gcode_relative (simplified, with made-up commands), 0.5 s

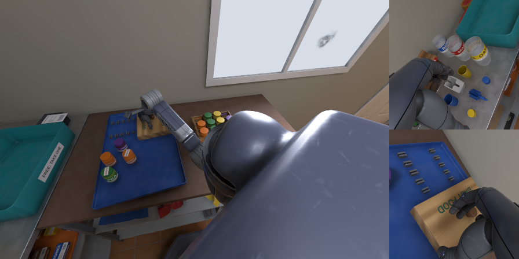R 586 -366 130, 0 -1 -100, 97 -23 0, 55, tips 15 11 125, 24 82 125, 6 82 126, -10 40 66, -22 39 59. L 429 355 346, 0 0 -100, -99 -15 0, 96, tips 15 12 123, 21 -106 124, 4 -106 125, -13 -107 122, -28 -104 102. Base. Head -56 47. Camera 78 -66 663, 38 -56 -73, -83 -56 0

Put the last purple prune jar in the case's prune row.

T1 G91 G1 X55.1 Y100.5 Z-0.5 A0.1 B-0.2 C-7.7 S55.7
T2 G91 G1 X0.1 Y0.4 Z-0.2
